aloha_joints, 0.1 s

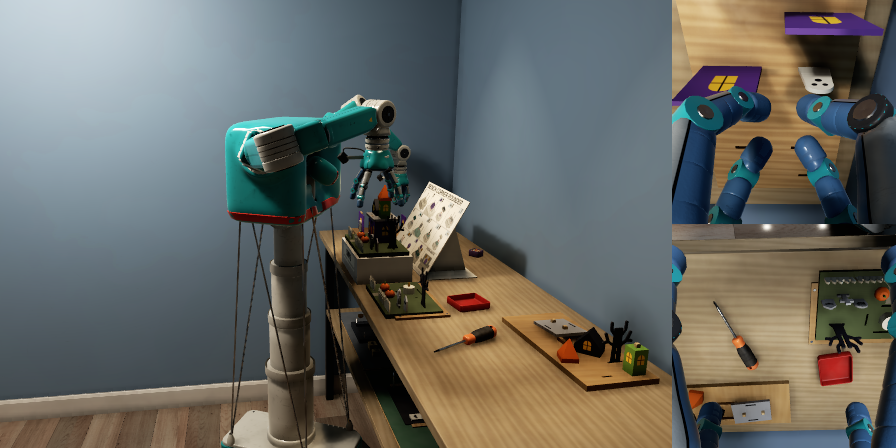R joints 72 76 -48 118 104 -102 -13, 381 -305 364, 0 1 -100, 30 95 1, 126, tips 0 -73 123, 72 0 123, 0 72 123, -72 0 123. L joints 70 109 -126 76 132 -47 -58, 192 752 145, -1 0 -100, -96 26 1, 26, tips 0 19 123, 20 0 123, 0 -20 123, -19 0 124. Torso joints 557. Base. Camera 780 -1768 658, -32 92 -23, 94 33 0
[1.222, 1.907, -2.196, 1.321, 2.299, -0.826, -1.013, 0.20, 0.000, 0.019, 0.123, 0.020, 0.000, 0.123, 0.000, -0.020, 0.123, -0.019, 0.000, 0.124, 1.257, 1.333, -0.843, 2.062, 1.815, -1.782, -0.219, 1.00, 0.000, -0.073, 0.123, 0.072, 0.000, 0.123, 0.000, 0.072, 0.123, -0.072, 0.000, 0.123, 0.557, 0.000, 0.000, 0.000]

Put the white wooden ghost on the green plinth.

[0.965, 1.803, -2.075, 1.147, 2.521, -0.810, -1.219, 0.20, 0.000, 0.019, 0.123, 0.020, 0.000, 0.123, 0.000, -0.019, 0.123, -0.018, 0.000, 0.124, 1.257, 1.334, -0.842, 2.064, 1.817, -1.783, -0.219, 1.00, 0.000, -0.073, 0.123, 0.072, 0.000, 0.123, 0.000, 0.072, 0.123, -0.072, 0.000, 0.123, 0.557, 0.000, 0.000, 0.000]
